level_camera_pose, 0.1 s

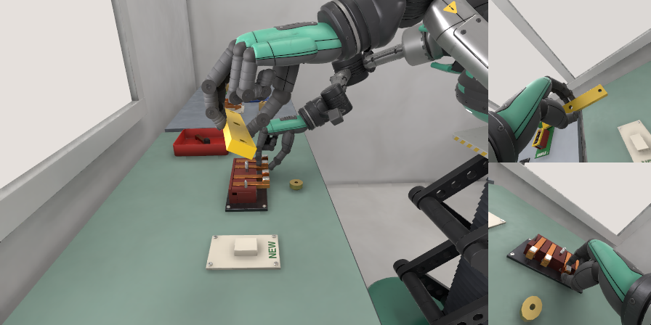R 35 323 677, -38 92 -9, -92 -38 5, 8, tips 16 30 124, 16 60 126, 6 45 63, -10 43 56, -22 42 51. L -14 111 350, -43 90 -1, 90 43 5, 21, tips 15 -28 124, 23 -65 125, 6 -65 125, -10 -43 56, -22 -42 51. Base. Camera 378, -2 43 90, 100 5 0
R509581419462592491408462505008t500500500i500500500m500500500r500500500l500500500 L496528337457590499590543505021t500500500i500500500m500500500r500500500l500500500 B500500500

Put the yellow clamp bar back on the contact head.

R509579419462592491408462505009t500499500i500502500 L497528339457590499590543505006t502486496i499506498m500506498r500501500l501501501
